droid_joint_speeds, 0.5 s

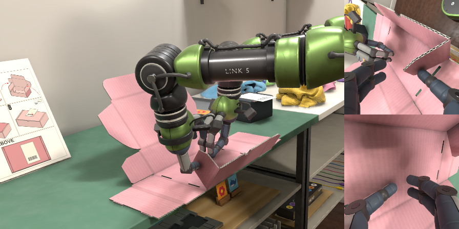R joints -23 8 74 -7 -81 -57, 499 14 846, 15 55 -82, 8 82 56, 15, tips 0 -16 145, 12 16 147, -12 16 147. L joints 9 1 86 12 -91 -90, 471 150 900, 8 -78 -62, -15 60 -78, 51, tips 0 35 146, 12 -33 146, -12 -33 147. Torso joints 778. Base. Camera 113 851 1189, 49 -83 -26, -87 -49 -6

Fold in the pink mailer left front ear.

[0.00, 0.00, 0.00, 0.00, 0.00, 0.00, 0.61, 0.000, 0.000, 0.000, 0.000, 0.000, 0.000, 0.000, 0.000, 0.000, -0.05, 0.00, -0.04, -0.01, -0.03, -0.05, 0.60, 0.000, 0.000, 0.000, 0.000, 0.000, 0.000, 0.000, 0.000, 0.000, 0.000, 0.000, 0.000, 0.000]
